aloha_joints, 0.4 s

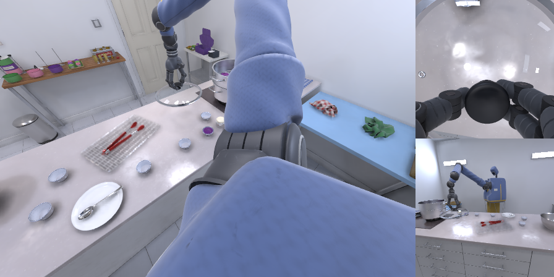R joints -29 128 2 89 -57 32 35, 678 -759 208, -1 0 -100, 26 96 0, 28, tips 0 -28 176, 15 23 177, -15 22 178. Torso joints 750. Base. Head -62 48. Camera 93 -80 664, 31 -59 -75, -88 -47 0
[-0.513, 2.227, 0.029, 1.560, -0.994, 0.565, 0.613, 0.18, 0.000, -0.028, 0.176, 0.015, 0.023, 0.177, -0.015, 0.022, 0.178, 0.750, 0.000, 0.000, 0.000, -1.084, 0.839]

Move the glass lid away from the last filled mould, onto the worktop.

[-0.696, 2.213, 0.078, 1.446, -0.891, 0.542, 0.606, 0.09, 0.000, -0.013, 0.172, 0.015, 0.013, 0.174, -0.015, 0.009, 0.174, 0.750, 0.000, 0.000, 0.000, -1.082, 0.839]
